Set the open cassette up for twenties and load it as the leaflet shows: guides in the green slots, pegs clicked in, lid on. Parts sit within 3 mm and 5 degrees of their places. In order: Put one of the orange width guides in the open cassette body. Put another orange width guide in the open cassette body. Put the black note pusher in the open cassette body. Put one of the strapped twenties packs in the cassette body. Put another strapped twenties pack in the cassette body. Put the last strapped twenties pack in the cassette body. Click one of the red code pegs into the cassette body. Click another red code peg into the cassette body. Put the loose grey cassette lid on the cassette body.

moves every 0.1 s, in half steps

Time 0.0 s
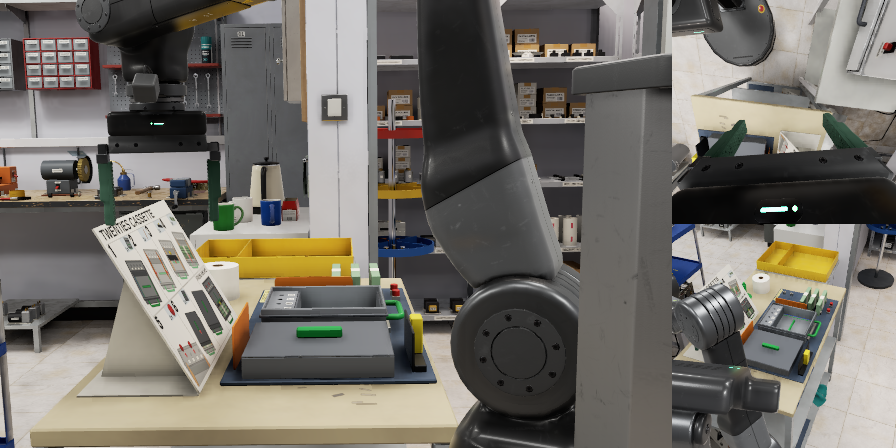C508 R447529459500600500402500480110e519441408

R502498500
B500497503
B501489511
B502479523
B503468534
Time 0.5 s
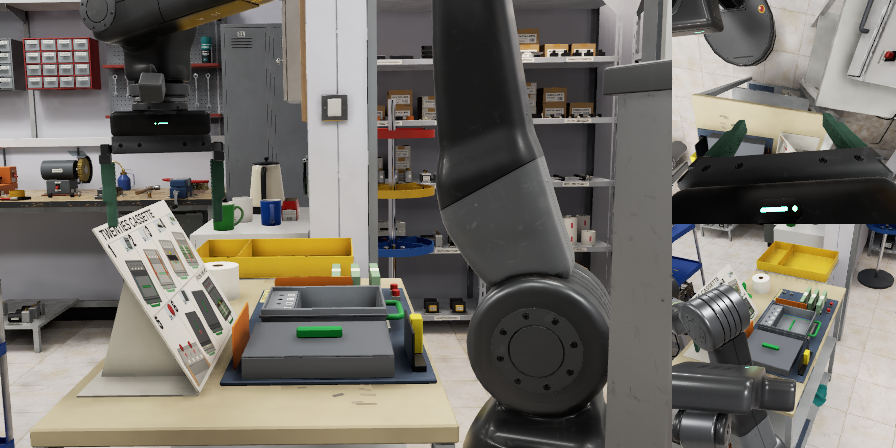C508 R449529456500600500403500475110e522441409

B505458543
R504500499 B506450552
B507445559
B508440565
B509436568
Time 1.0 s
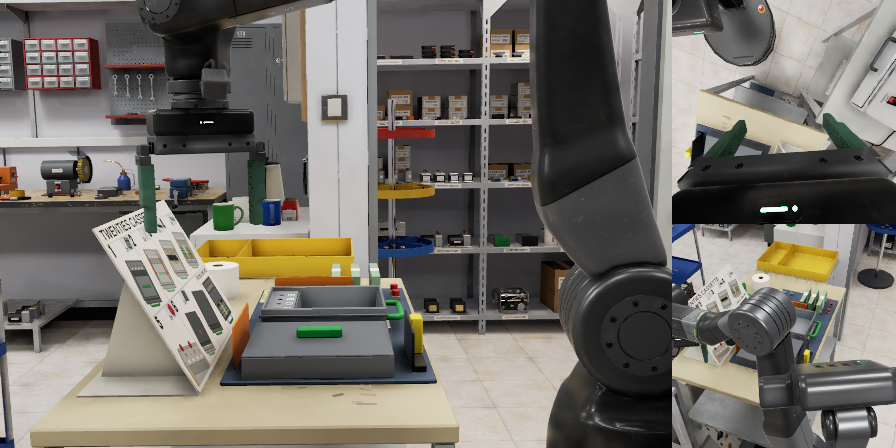C508 R462529446500600500410500457110e544441414

B509434570
B509435570
B509437567
B508441563
B507447557
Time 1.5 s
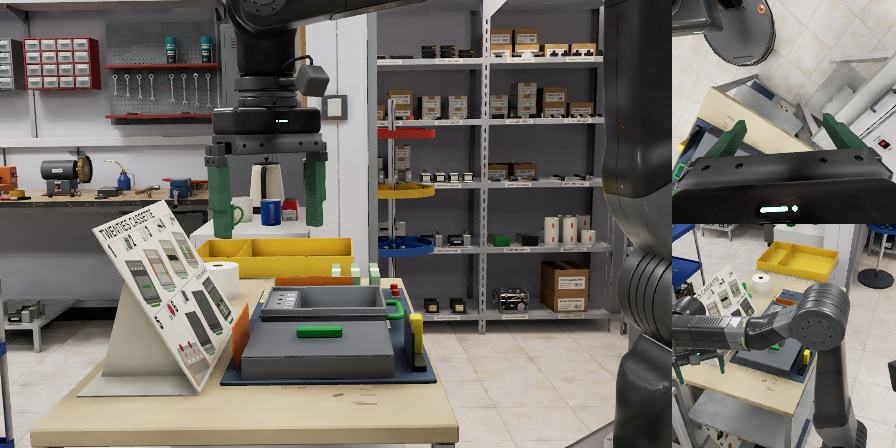C508 R483529436500600500425500434110e568441427

B506454550
B505462541
B503471530
B502482519
B501492509
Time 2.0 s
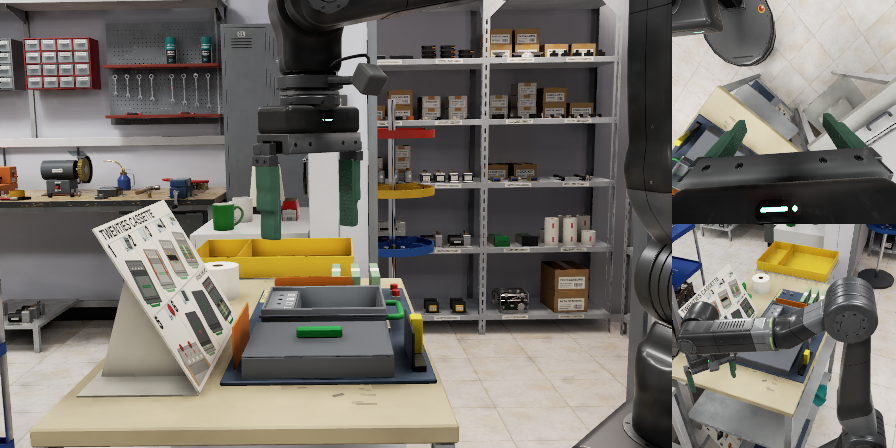C508 R492529434500600500434500425110e580441437

B501496504
B501492504
B503485509
B505478513
B507472517
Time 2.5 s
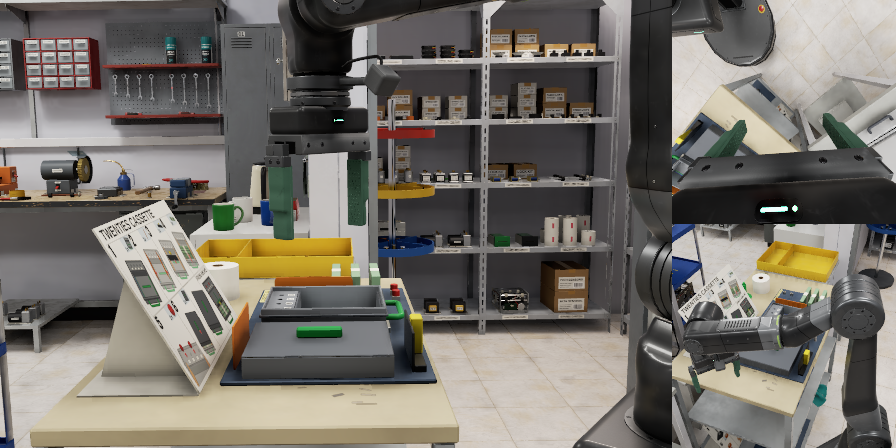C508 R496529436500600500436500423110e583441441

B509466521
B510461525
B511456528
B513451531
B514446534
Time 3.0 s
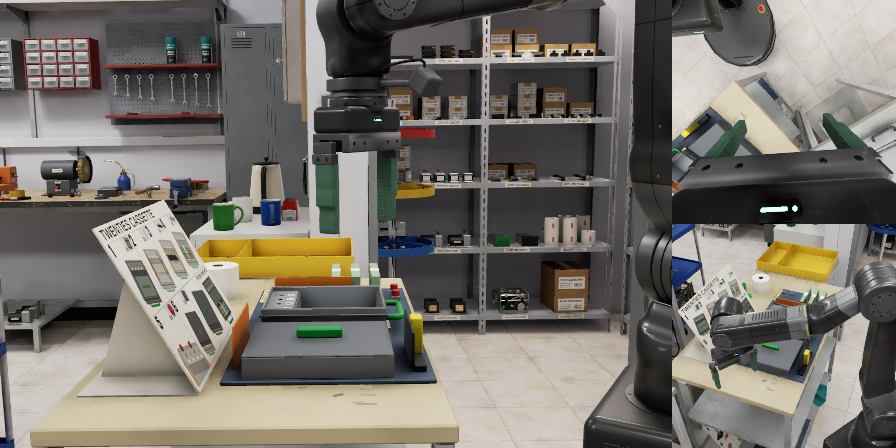C508 R507529446500600500445500417110e592441459

B515442537
B517439539
B518436541
B518434542
B518432543
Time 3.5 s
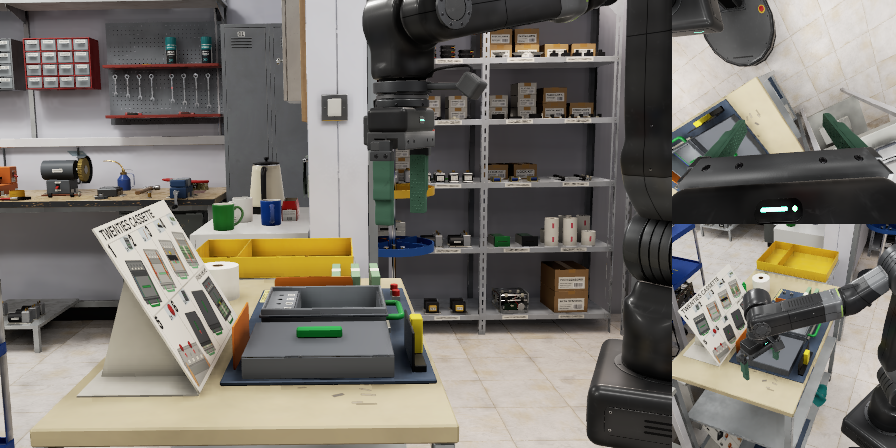C508 R519529460500600500457500410110e603441487

B518431544
B519431544
B519431544
B519432543
B518433542
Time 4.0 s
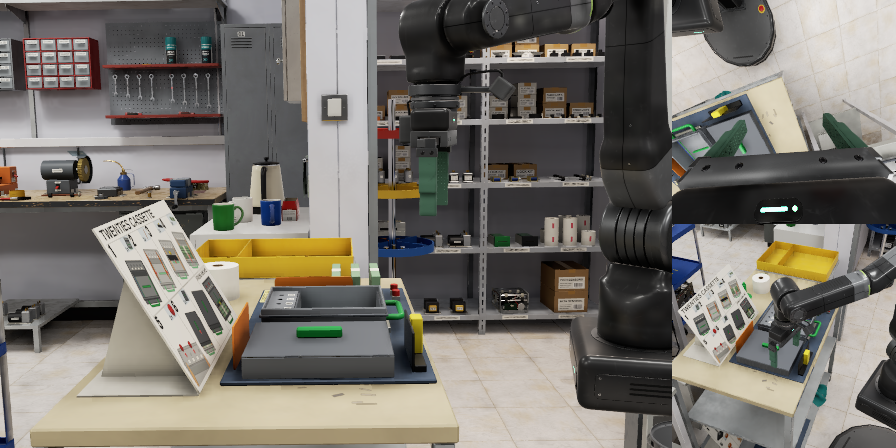C508 R533529482500600500474500403110e609441521

B518435541
B517438540
B516441538
B514444535
B513448532
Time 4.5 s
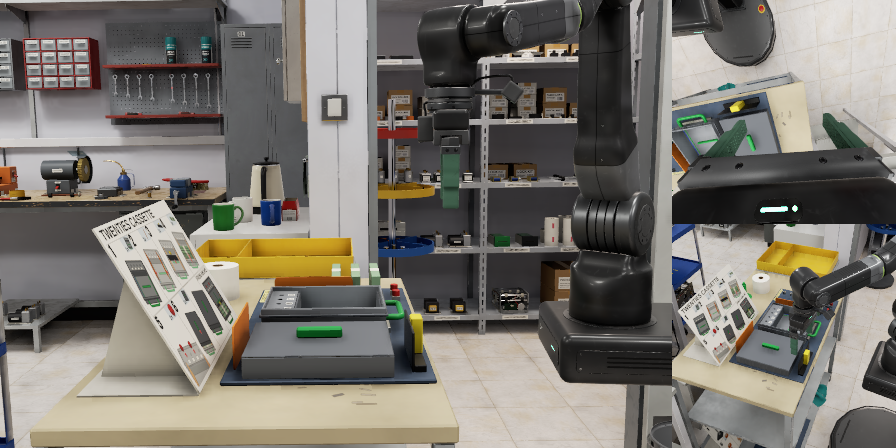C508 R540529501500600500488500401110e611441551

B512453530
B511459527
B509464523
B508469519
B506475515
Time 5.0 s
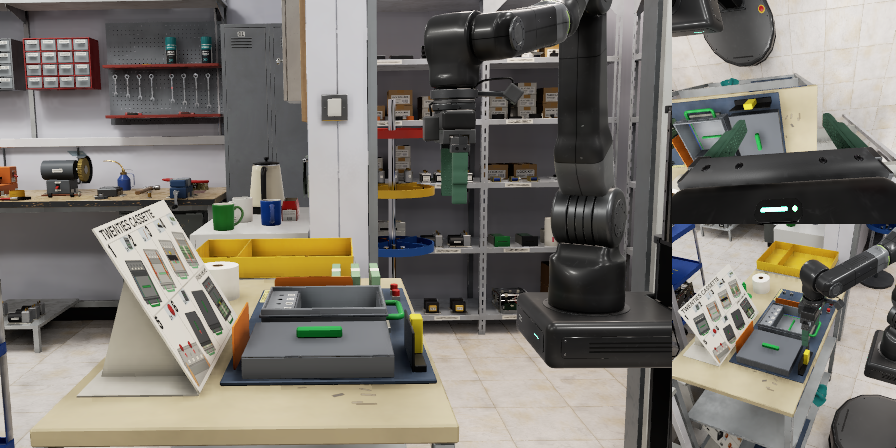C508 R543529512500600500497500400110e609441570

B504482512
B503489508
B502495503
hold
hold
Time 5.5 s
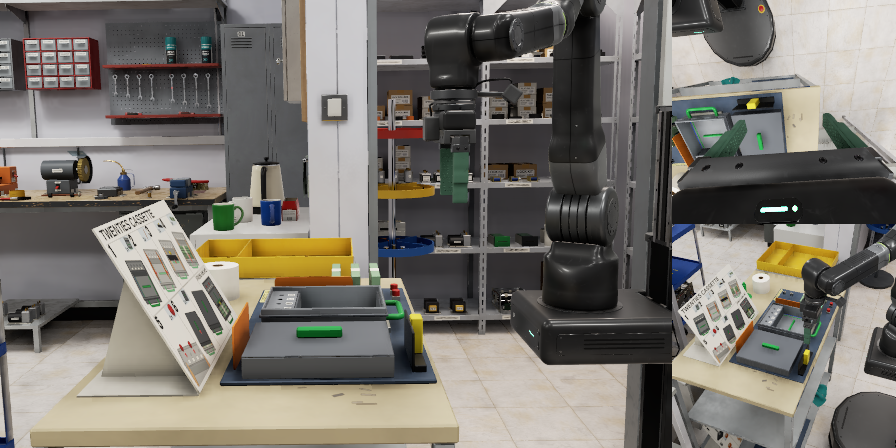C508 R544529515500600500499500400110e608441575

hold
hold
R498498506500500500460
R496498512500500500460
R490500526500500500460
R482500542
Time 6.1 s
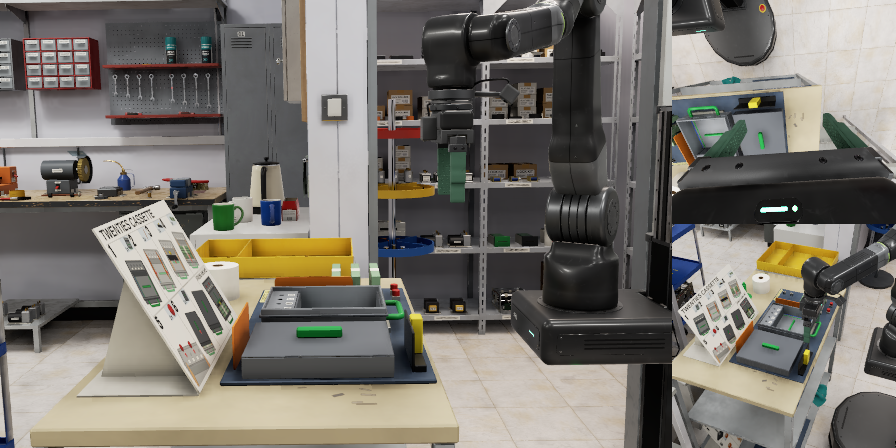C508 R543529517500600500499500400110e608441576

R470498560
R464498574500500500460
R460500582500498500464
R460500584
R460498584
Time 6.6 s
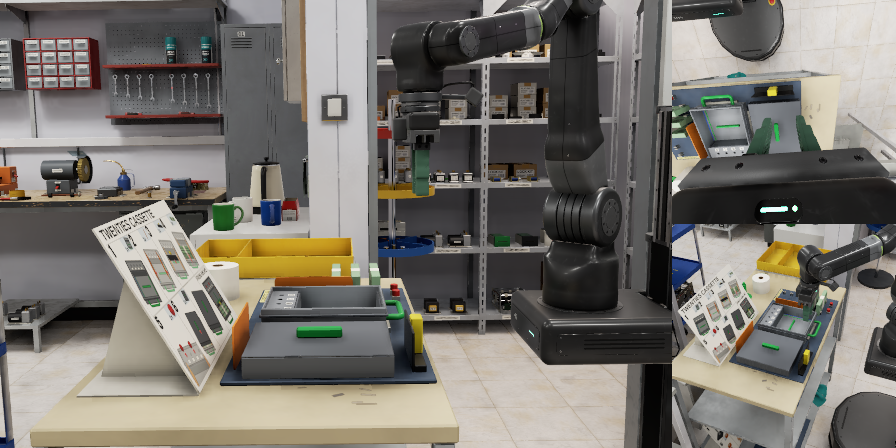C508 R533529537501600500500500400034e608440582

R458498584
R458502584500498502500
R458508584
R460522584502498500500
R460538582502498500500
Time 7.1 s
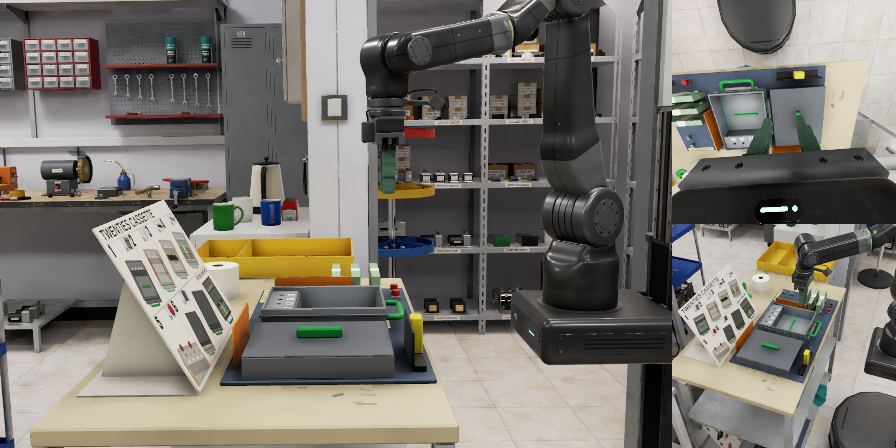C508 R521531560500600499502499400034e604440585

R458550582
R458556584502498502500
R458560584502496502500
R460562582
R460562582500498500500
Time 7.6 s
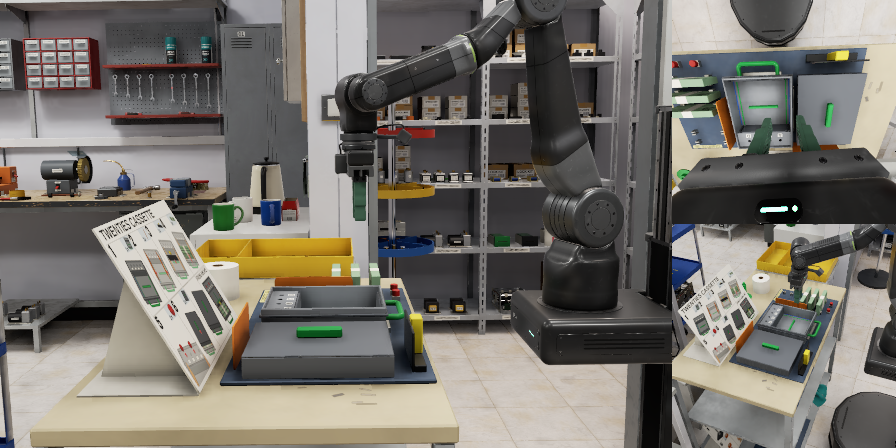C508 R509547582500600500504500400034e590444587

R460560582
R458560582
R458560582502498502500
R460560584
R460558582
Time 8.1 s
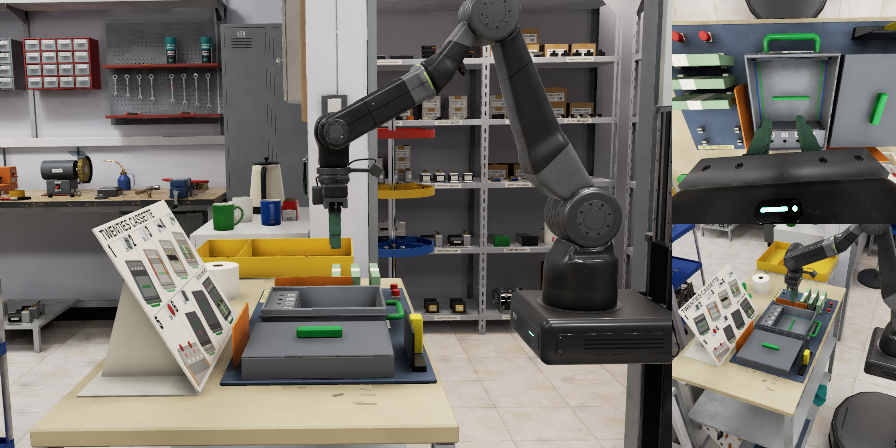C508 R499562603500600500506500400034e572451593

R460550580
R464540576
R468528566
R472516554500498500500
R482508538
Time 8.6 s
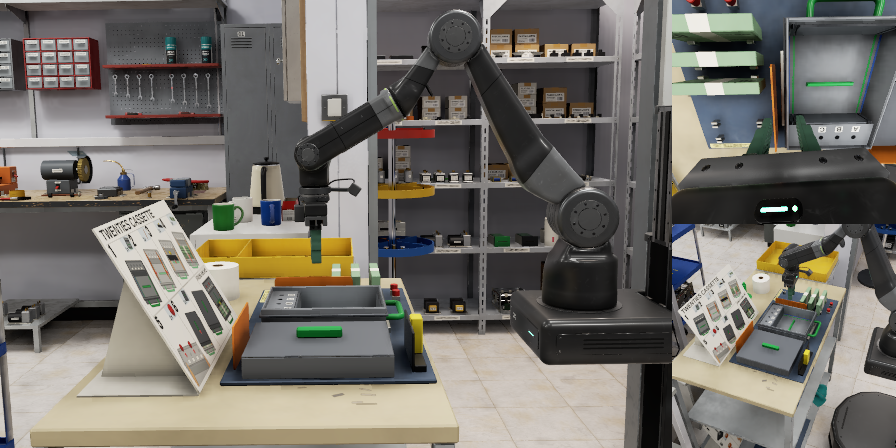C508 R488574625501600499506499400034e558460601

R490502526
R494498512
R498498504
hold
R502498500
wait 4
R504498498
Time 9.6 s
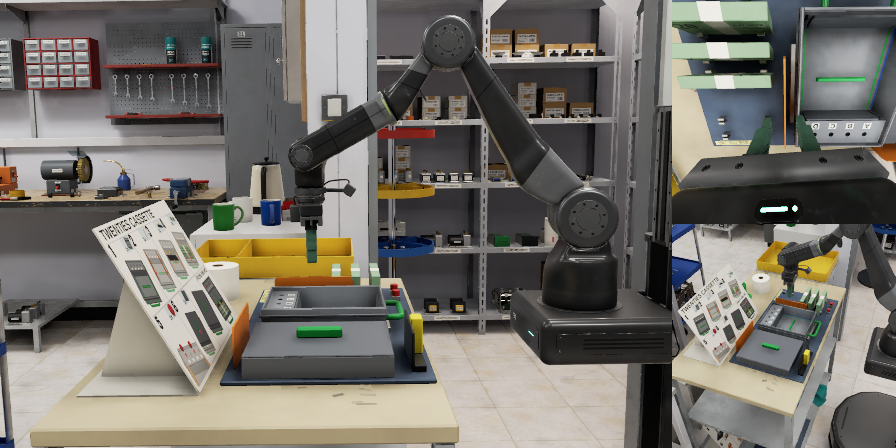C508 R486574628500600500507500400034e556461603

hold
hold
hold
R502500500500502502489
R504504498500506502500
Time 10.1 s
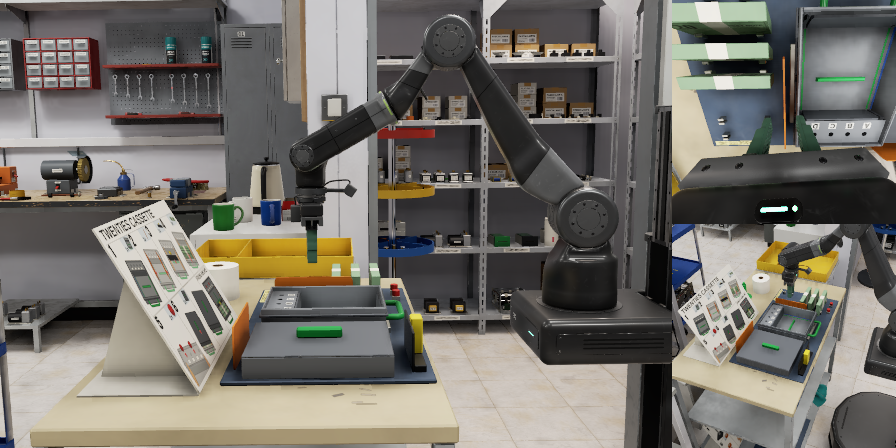C508 R486574628500600500506500400034e557461603

R506514498500508500500
R506522498500510500500
R504526498500508500500
R504526498500504500500
R502526498
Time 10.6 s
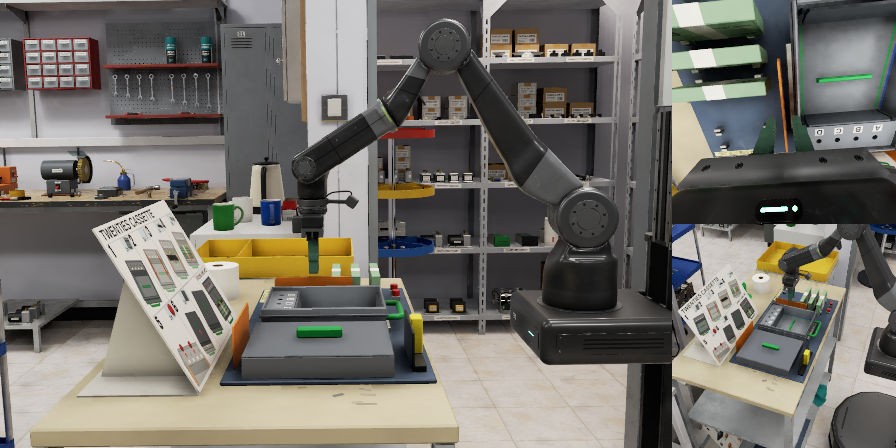C508 R487581628500600500499500400023e554463603

R502524500
R502520500
R502514500
hold
R502502498
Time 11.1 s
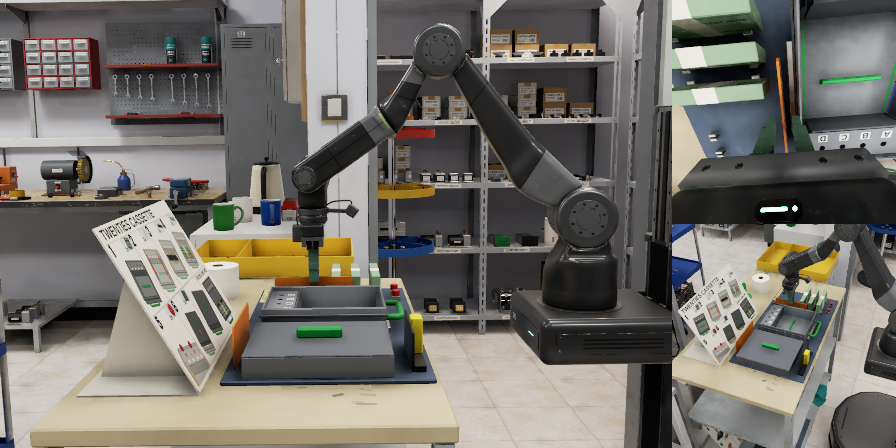C508 R487585628500600500499500400023e552465604

hold
hold
hold
R502498500500500500477
hold
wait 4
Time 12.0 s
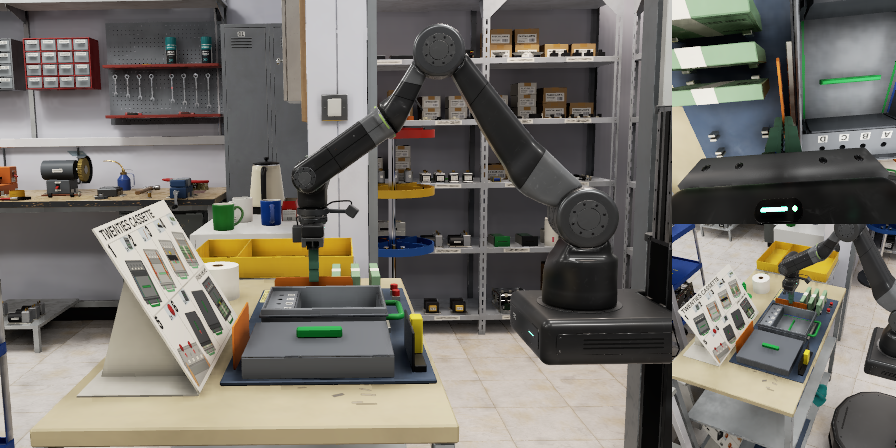C508 R487586628500600500499500400002e552465604

hold
hold
R502492500
R502482500
R502460500
R502438500
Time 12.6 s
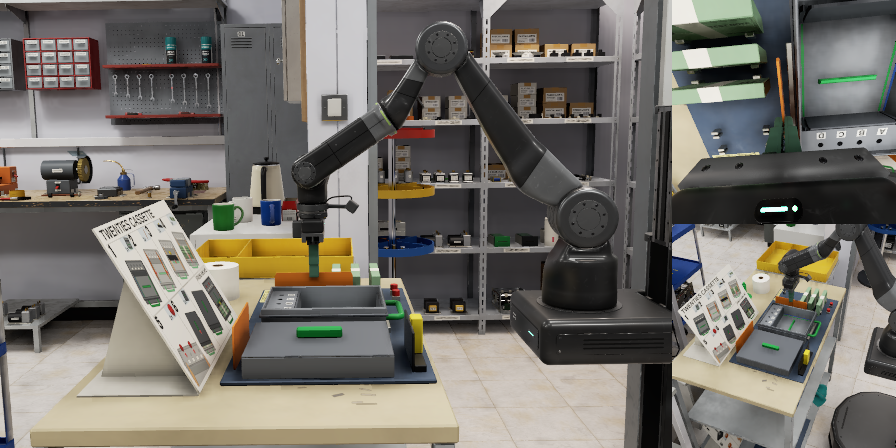C508 R487582628500600500499500400002e554463603

R502422498
R502420498
R506432496
R514448490
R524468482
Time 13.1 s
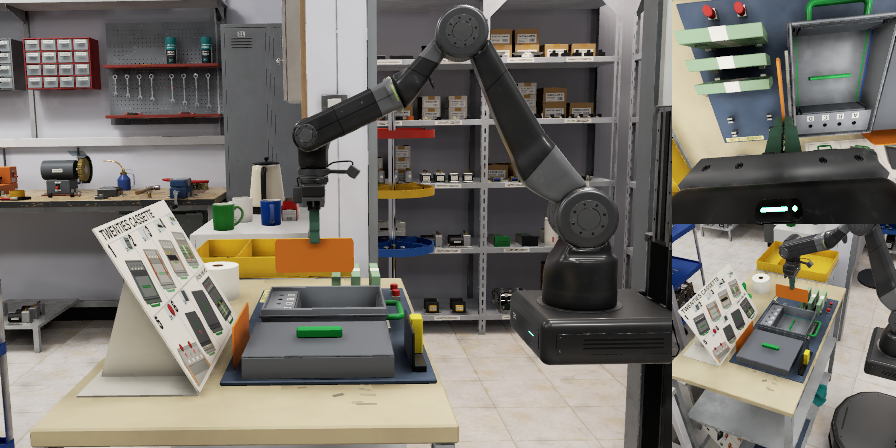C508 R488563627500600500499500400002e564456602

R534486476502502500500
R540496472
R542500470500500500500
R538508474
R528514480
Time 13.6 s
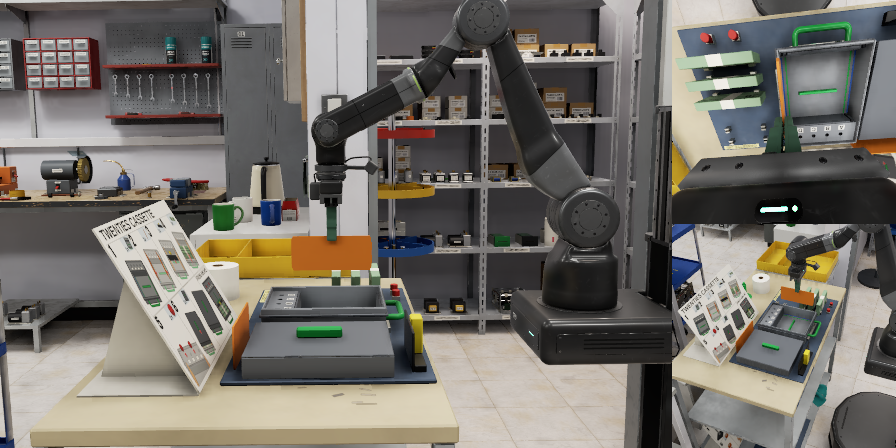C508 R498562620500600500498500400002e572451598

R518520486
R512522492
R506520496
R504516500
R502510500
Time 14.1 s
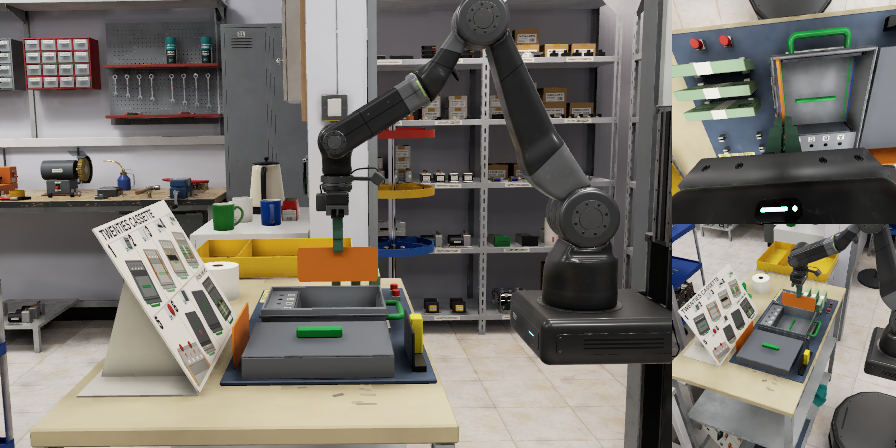C508 R500568618500600500498500400002e571452598

hold
hold
R502498500
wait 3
R502500500
R502506500
R504514500
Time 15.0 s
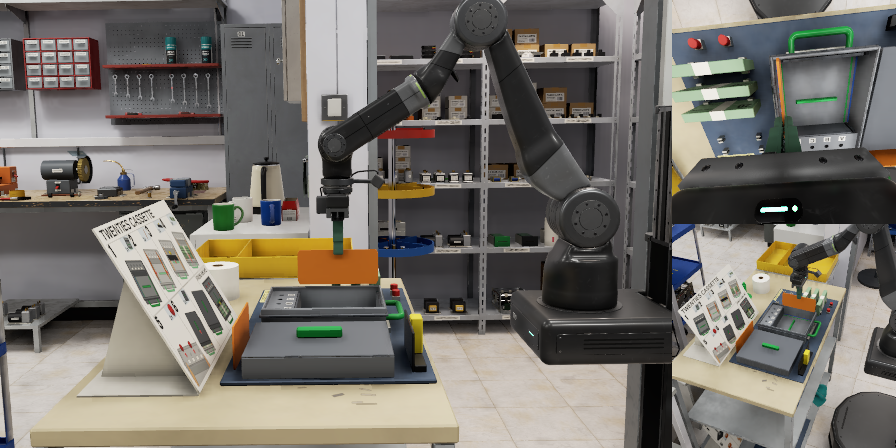C508 R500569618500600500498500400002e570452598

R504524500
R502530500
R502534500
R502536498
R502534500
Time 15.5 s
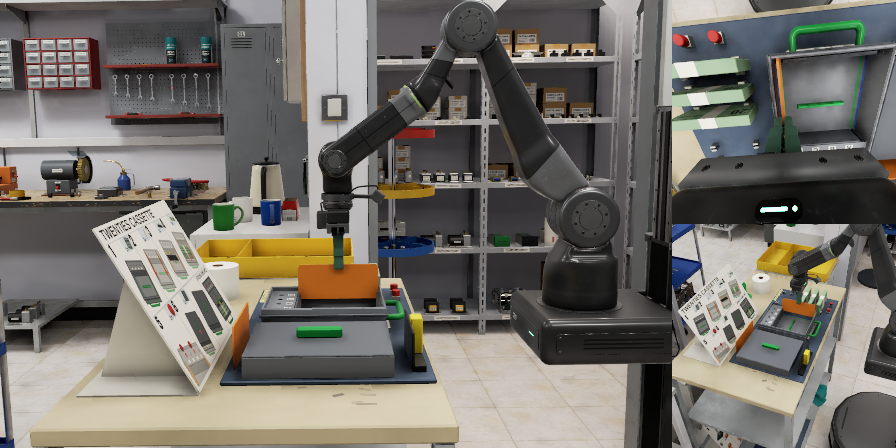C508 R501578618500600500498500400002e565455598

R502532500
R502524500
R504518500
R502510500
R502504500
